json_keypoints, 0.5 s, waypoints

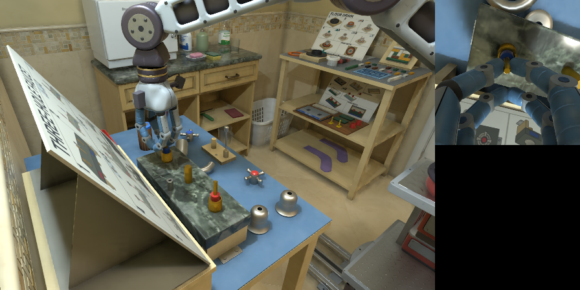R 830 -475 137, -1 0 -100, -34 94 1, 3, tips 18 -9 147, 18 9 147, -18 6 146, -18 -6 146. Base. Camera 1054 41 467, -52 -68 -52, -81 59 3
{"arm": {"points": [831.0, -475.9, 256.9, 834.3, -486.0, 136.9, 826.4, -464.7, 137.0], "thumb": [18.4, -9.4, 146.8], "index": [18.4, 9.3, 147.2], "middle": [-18.4, 5.6, 145.7], "ring": [-18.4, -5.7, 145.7]}, "base": [0.0, 0.0, 0.000]}

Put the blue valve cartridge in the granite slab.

{"arm": {"points": [831.2, -475.9, 255.0, 835.0, -487.7, 134.9, 826.0, -463.1, 135.1], "thumb": [18.4, -11.7, 147.0], "index": [18.4, 10.3, 147.2], "middle": [-18.4, 7.6, 146.1], "ring": [-18.4, -7.7, 146.1]}, "base": [0.0, 0.2, 0.000]}
